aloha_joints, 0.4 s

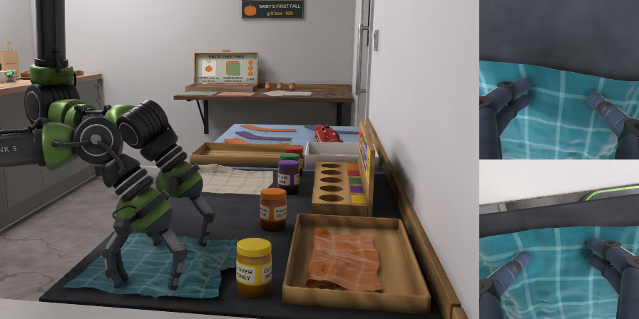R joints -20 -20 113 -16 -57 -154, 387 -135 17, -1 0 -100, -100 2 1, 72, tips 0 -45 145, 12 44 147, -12 44 147. L joints -34 -14 108 -23 -62 -142, 391 57 17, -1 0 -100, 100 -2 -1, 72, tips 0 45 145, 12 -44 147, -12 -44 147. Torso joints 682. Base. Camera 675 -931 399, -16 96 -21, 99 16 0
[-0.592, -0.242, 1.893, -0.403, -1.081, -2.479, 0.57, 0.000, 0.045, 0.145, 0.012, -0.044, 0.147, -0.012, -0.044, 0.147, -0.353, -0.345, 1.975, -0.284, -0.993, -2.686, 0.57, 0.000, -0.045, 0.145, 0.012, 0.044, 0.147, -0.012, 0.044, 0.147, 0.682, 0.000, 0.000, 0.000]

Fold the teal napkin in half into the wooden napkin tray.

[-0.591, -0.241, 1.887, -0.402, -1.077, -2.478, 0.48, 0.000, 0.040, 0.145, 0.012, -0.037, 0.146, -0.012, -0.040, 0.147, -0.352, -0.345, 1.968, -0.283, -0.988, -2.686, 0.48, 0.000, -0.041, 0.146, 0.012, 0.039, 0.147, -0.012, 0.037, 0.147, 0.682, 0.000, 0.000, 0.000]
